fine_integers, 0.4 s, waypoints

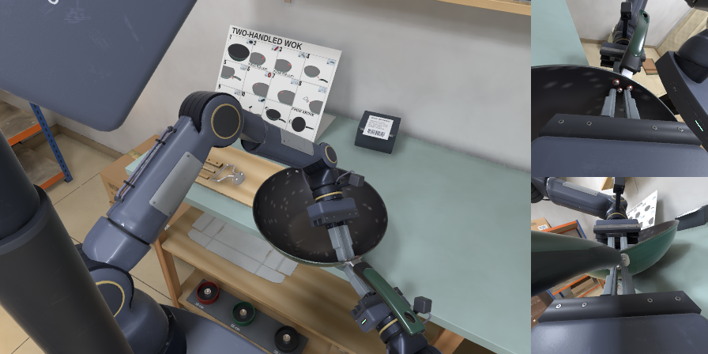R 424 -128 55, 54 84 7, 81 -50 -29, 7. L 445 -101 69, -58 -62 -54, -82 46 35, 14. Base. Camera -70 -199 746, 64 38 -67, 51 -86 0
42435,-12759,5508,-15923,-5776,-14487,710,44495,-10069,6948,12517,-17432,2291,1355,0,0,0

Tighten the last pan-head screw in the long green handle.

42453,-12678,5526,-15923,-5789,-14456,448,44495,-10123,6946,12554,-17425,2319,938,-12,-27,0
